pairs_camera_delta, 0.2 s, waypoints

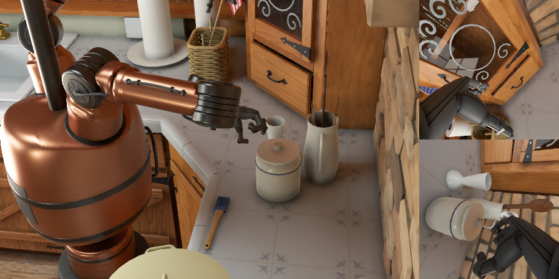R 127 1 1553, 45 89 -1, 79 -40 47, 31, tips 13 10 91, 13 70 91, 6 36 63, -9 34 55. L 37 -424 1803, 7 82 57, -82 37 -43, 81, tips 13 10 103, 18 -89 104, 3 -89 105, -11 -90 102. Camera 1986, -7 -82 -57

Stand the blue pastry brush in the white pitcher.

R: position x=-27 y=+26 z=+0 rotation rx=+2.1 ry=+7.1 rz=+6.3 grip=+1 thumb thumb_x=+0 thumb_y=+0 thumb_z=+0 index index_x=+0 index_y=+0 index_z=+0 middle middle_x=+0 middle_y=+0 middle_z=-1 ring ring_x=+0 ring_y=+0 ring_z=+0 | L: position x=+0 y=+0 z=+0
